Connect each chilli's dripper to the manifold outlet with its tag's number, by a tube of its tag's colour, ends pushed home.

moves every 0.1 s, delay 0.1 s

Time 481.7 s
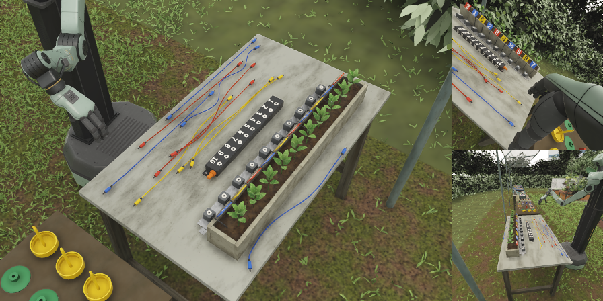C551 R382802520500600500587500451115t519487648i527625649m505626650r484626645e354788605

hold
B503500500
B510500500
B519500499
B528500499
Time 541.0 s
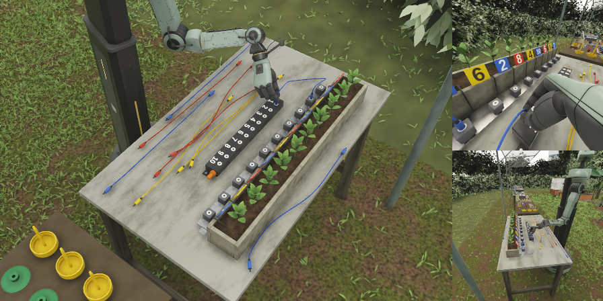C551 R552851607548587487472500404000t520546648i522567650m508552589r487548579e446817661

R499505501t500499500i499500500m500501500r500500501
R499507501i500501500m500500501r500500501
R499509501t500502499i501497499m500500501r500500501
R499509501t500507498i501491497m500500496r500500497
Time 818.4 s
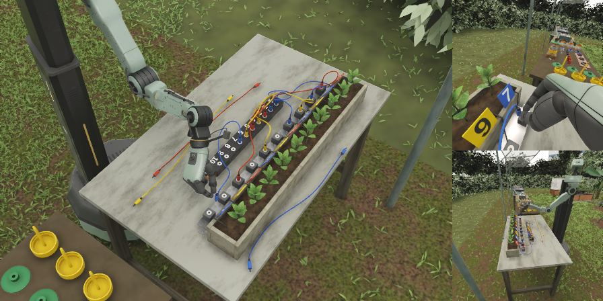C551 R485842474540589477443505418000t520550646i522564648m508554576r486552567e421808579

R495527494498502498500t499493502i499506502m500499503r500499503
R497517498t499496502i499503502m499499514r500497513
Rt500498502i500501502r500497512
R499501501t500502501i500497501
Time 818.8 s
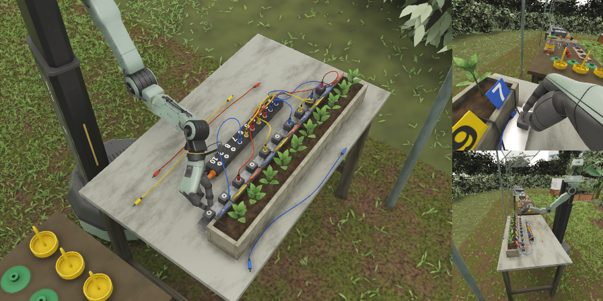C551 R483851471542587474441504420000t519546648i522568650m508552584r487549575e419809579

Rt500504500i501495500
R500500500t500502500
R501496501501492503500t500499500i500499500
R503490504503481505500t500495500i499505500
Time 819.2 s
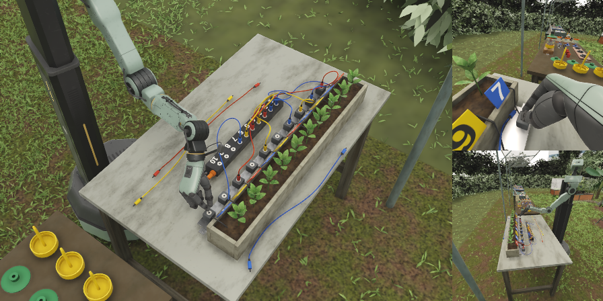C551 R483851471542587474442504419000t519548649i522565651m507553590r487548580e419809579

R504489508503474507500t500491500i498511500
R505492511502471508500t500491500i499510499
R507494513502471508500
R508495513501471507500
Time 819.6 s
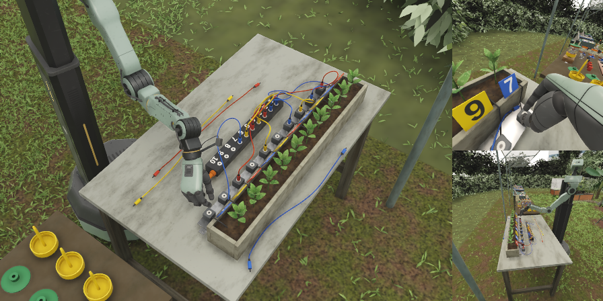C551 R485848476538592494478503403005t519539649i521574650m507553590r487548580e416810578

R508496513500470507500
R508496514499471507500
R508496515498471507500
R508497516498470507500
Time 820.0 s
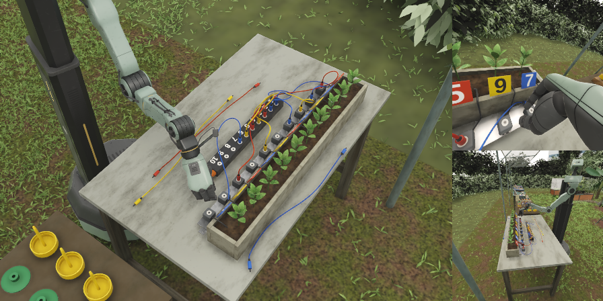C551 R489846483526596508522502402007t519538649i521575650m507553590r487548580e415809576

R508497515497471506500
R508498516497471505500
R508498516497470505500
R508497516496470504500
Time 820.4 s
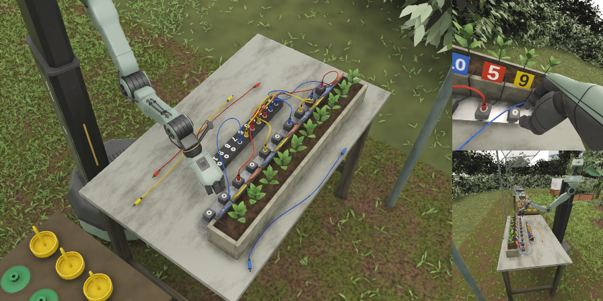C551 R492845491510599511567502426007t519538649i521575650m507553590r487548580e415807573

R508497517495471503500
R508498518496471502500
R508498517496470502500
R507499517496470501500
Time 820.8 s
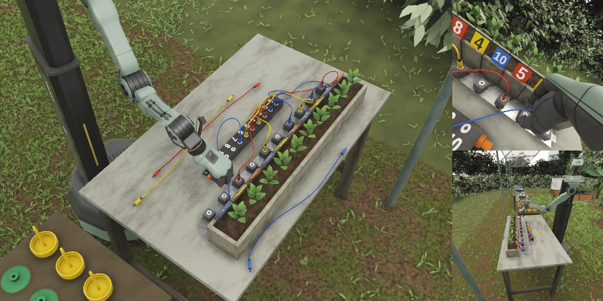C551 R495844498503600507590501457007t519538649i521575650m507553590r487548580e417804571

R507500518496470501500
R507500518497470500500
R507502518498473499500
R507505517498477499500
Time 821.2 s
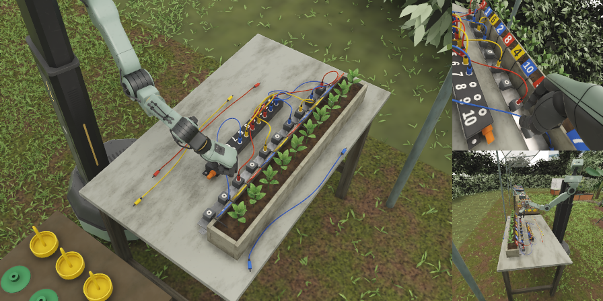C551 R499844506500600501600500506007t519538649i521575650m507553590r487548580e420800568

R505508513499484500500
R502511507500493500500
R501509502
R500505501
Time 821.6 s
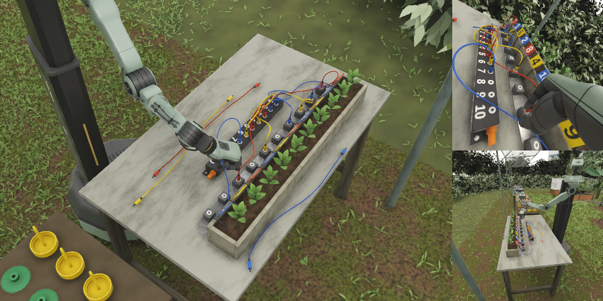C551 R500848510500600499598500521007t519538649i521575650m507553590r487548580e421799568

hold
hold
R500501500
R500508500
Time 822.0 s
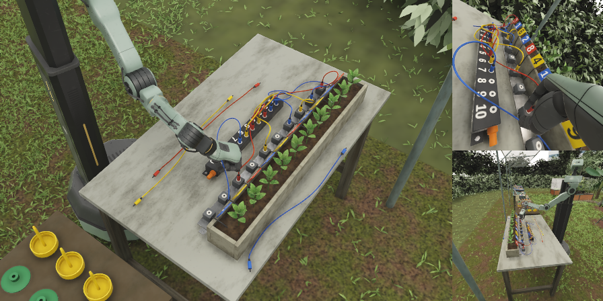C551 R500849510500600500598500521007t519538649i521575650m507553590r487548580e421799568

R500515500
R499518500
R499518500
R500517500
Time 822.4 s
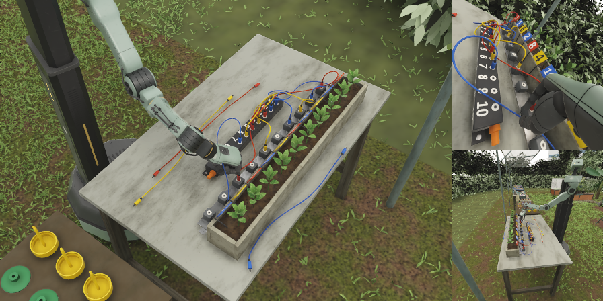C551 R500855510500600500598500521007t519538649i521575650m507553590r487548580e421799568

R500513500m501499500
R500507500
hold
Rm500499499
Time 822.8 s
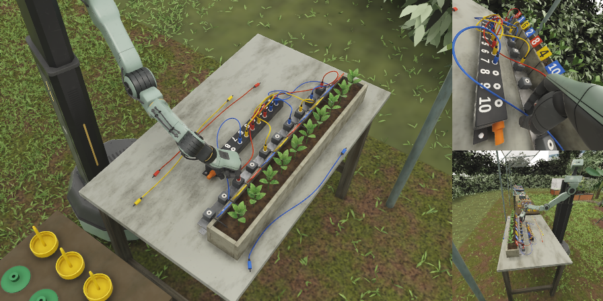C551 R500860510501600499598499521007t519538649i521575650m508552590r487548580e421800568

Rt500502500i500499500m500500499
Rt500505500i500496500
hold
Rt500505500i500496500
Rt500504500i501496500
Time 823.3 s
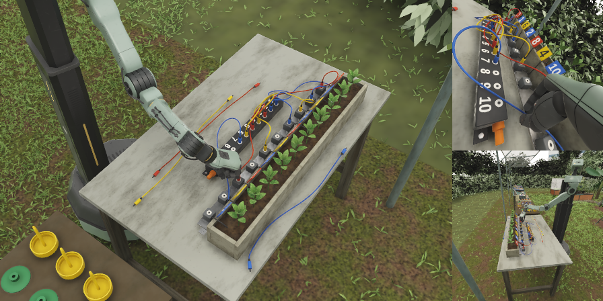C551 R500860510501600499598499521000t520542649i521571650m508552589r487548580e421800569

Rt500504500i501496500
Rt500504500i501496500
Rt500504500i500496500
Rt500505500i500496500
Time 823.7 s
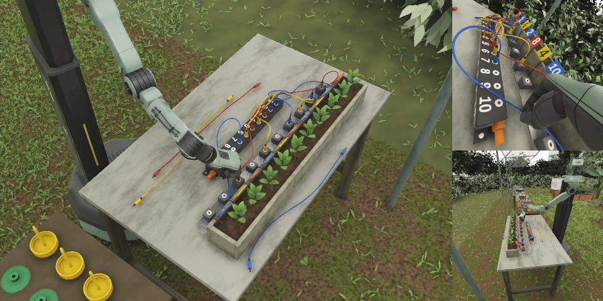C551 R500860510501600499598499521000t520546649i522567650m508552589r487548580e421800568

Rt500506500i500495500
Rt500507499i501494499
Rt500508499i501493499
Rt500506498i501495499
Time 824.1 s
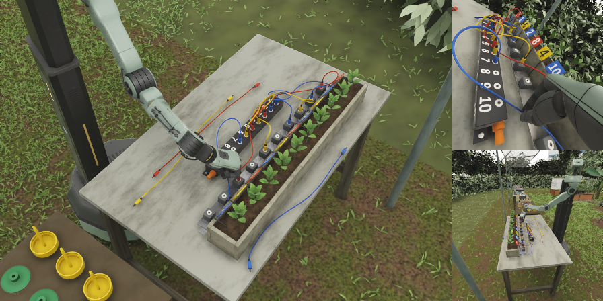C551 R500860510501600499598499521000t519547650i522566651m508552589r487548580e421800568

Rt500509497i501491498m500500499r500500499
Rt501514495i502487496m500500496r500500496
Rt501516495i502486496
Rm500500496r500500496
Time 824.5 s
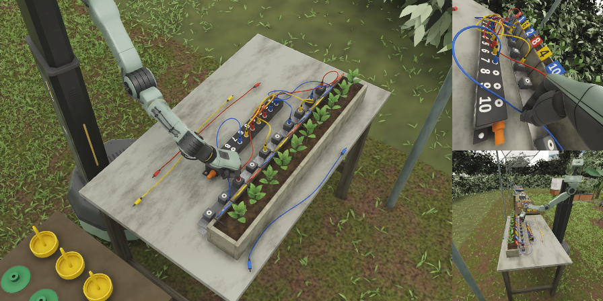C551 R500860510501600499598500521000t519547650i522565651m508553586r487549576e421800568

Rm500500496r500500497
R500499500t501517495i502487496m500500496r500500497
R499491501m500500496r500501497
R497482501t501516495i502488496m500500496r500501497
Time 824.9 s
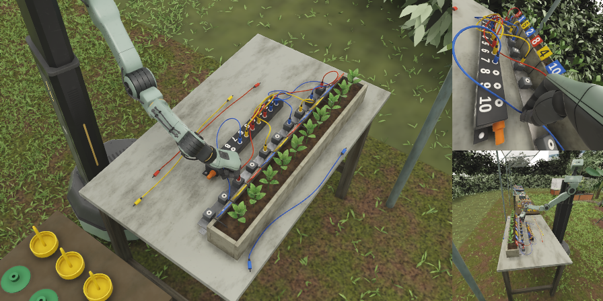C551 R500858510500600499598500521000t519547650i522564651m508553582r487549573e421800569

R495471502501502500500t500512496i501491497m500500496r500501497
R494463504501504500500r500501498
R494457504500507501500m500500499
R493455504500509501500t501513497i502489497
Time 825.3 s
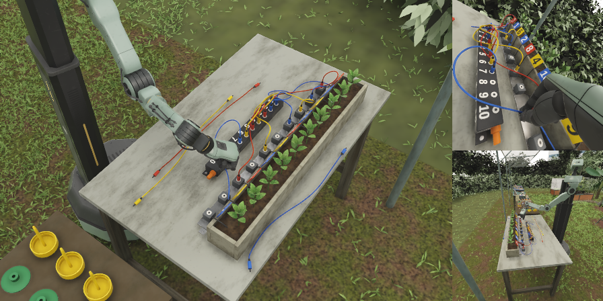C551 R497840511500600499599500513000t519547650i522565651m508553578r486550570e419803571

R490455504501511500500t501514496i502488496m500501499r500501499
R486456504501511500500t501515496i502486496r500501498
R478461503500511501500t501515495i502485495m500501498
R469468503500511501500t501516495
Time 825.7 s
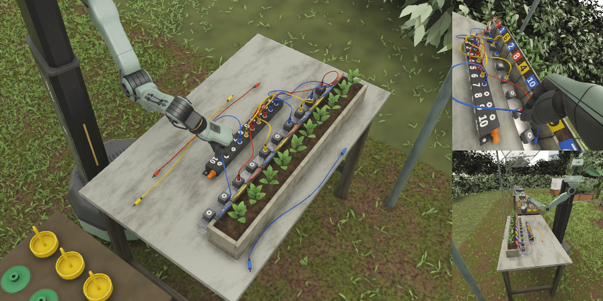C551 R491824513500600499600499498000t519548650i522566651m508554577r486551568e417805572

R461478503501511500500
R456488502501511500500
R454501502501511501500
R456511502501511501500
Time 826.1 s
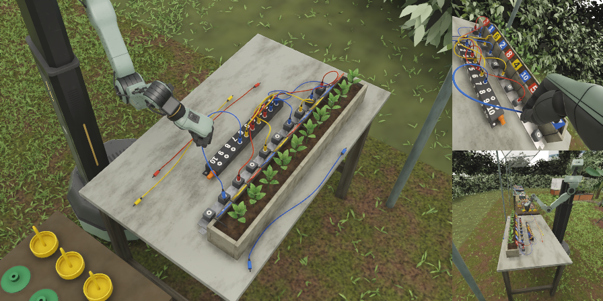C551 R472818514501600499598499481000t519548650i522566651m508554576r486551568e407812575

R465524503501511501500
R474536504500511501500
R487543505500511501500
R497545506500512501500
